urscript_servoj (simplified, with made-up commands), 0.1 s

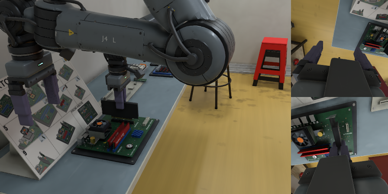R joints -18 30 -39 111 -38 -73 86, 175 -140 90, 1 1 -100, -5 -100 -1, 12. L joints -38 6 -5 142 7 -103 0, 212 242 265, 0 0 -100, 0 -100 0, 94. Torso joints 715. Base. Camera -187 721 550, 27 -86 -42, -96 -27 -5
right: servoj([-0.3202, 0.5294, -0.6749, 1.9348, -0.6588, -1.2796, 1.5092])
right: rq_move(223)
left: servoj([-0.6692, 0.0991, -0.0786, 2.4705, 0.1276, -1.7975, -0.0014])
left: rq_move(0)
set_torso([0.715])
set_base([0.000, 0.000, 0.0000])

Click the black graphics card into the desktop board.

right: servoj([-0.3168, 0.5252, -0.6755, 1.9249, -0.6591, -1.2789, 1.5073])
right: rq_move(255)
